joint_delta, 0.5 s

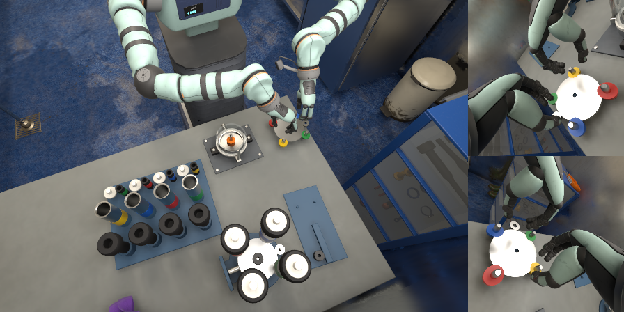R joints 87 24 -59 78 80 -76 46, 592 86 878, 0 0 -100, 70 71 0, 27, tips 12 20 104, 20 59 105, 6 60 105. L joints 77 64 -61 113 77 -83 85, 565 168 878, 0 0 -100, -99 16 0, 27, tips 12 -19 105, 20 -59 105, 5 -59 106. Torso joints 168. Base. Camera 941 -194 1578, -40 13 -91, 36 93 -2

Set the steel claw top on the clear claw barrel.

R499468549372631529172501t500500500i500501500m500500500 L533476457545522323801501t500500500i500500500m500500500 B500500500
